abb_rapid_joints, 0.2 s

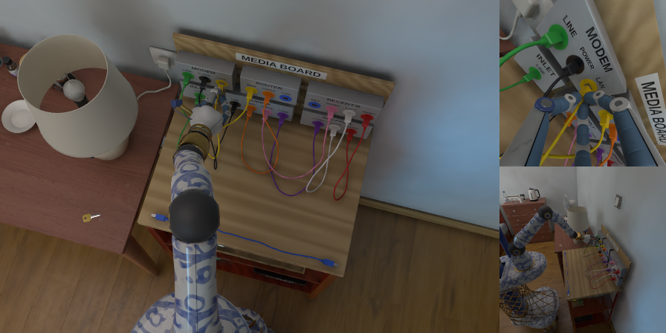R joints -4 43 10 105 33 -39 35, 735 65 951, 90 -12 -41, 9 -89 45, 7, tips 0 -11 146, 10 5 146, -11 6 146. Torso joints 522. Base. Camera 92 -105 2248, 33 4 -94, 12 -99 0
MoveAbsJ [-4.3,42.7,9.9,105.2,33.4,-39.0,34.9], vmax, fine, tool0;
g_MoveTo 6.8;
Set_thumb [0.0,-10.7,146.4];
Set_index [9.6,5.4,145.9];
Set_middle [-10.7,6.5,146.4];
Set_torso [522.5];
Set_base [0.0,0.0,0.0];

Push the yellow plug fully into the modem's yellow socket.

MoveAbsJ [-4.3,43.3,9.6,103.4,33.7,-37.9,34.2], vmax, fine, tool0;
g_MoveTo 0.0;
Set_thumb [0.0,-4.7,143.7];
Set_index [2.9,1.9,142.5];
Set_middle [-3.0,1.6,142.8];
